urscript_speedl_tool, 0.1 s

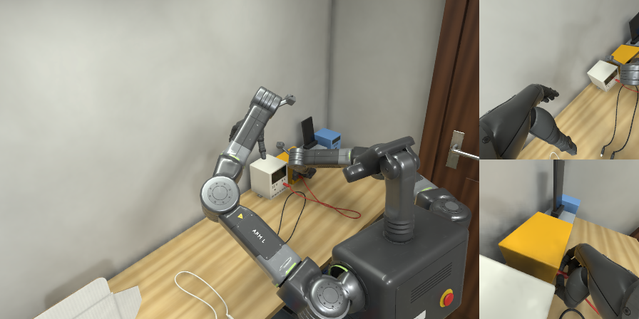R 171 981 1447, -27 93 27, 72 0 69, 0, tips 14 37 105, 19 57 108, 7 45 63, -11 43 56, -22 42 51. L -7 648 1135, 0 100 0, 54 0 -84, 96, tips 15 12 123, 21 -106 124, 4 -106 125, -13 -107 122, -28 -104 102. Base. Camera 1012, -4 52 86, 100 7 0

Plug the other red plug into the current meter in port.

speedl(in_tool([-0.008, 0.004, -0.004, 0.00, 0.00, 0.00]), a=5) # right
rq_move(255) # right
set_thumb([0.000, 0.000, 0.000]) # right
set_index([0.000, 0.000, 0.000]) # right
set_middle([0.000, 0.000, 0.000]) # right
set_ring([0.000, 0.000, 0.000]) # right
set_little([0.000, 0.000, 0.000]) # right
speedl(in_tool([0.000, 0.000, 0.000, 0.00, 0.00, 0.00]), a=5) # left
rq_move(0) # left
set_thumb([0.000, 0.000, 0.000]) # left
set_index([0.000, 0.000, 0.000]) # left
set_middle([0.000, 0.000, 0.000]) # left
set_ring([0.000, 0.000, 0.000]) # left
set_little([0.000, 0.000, 0.000]) # left
set_base([0.002, 0.000, 0.01])
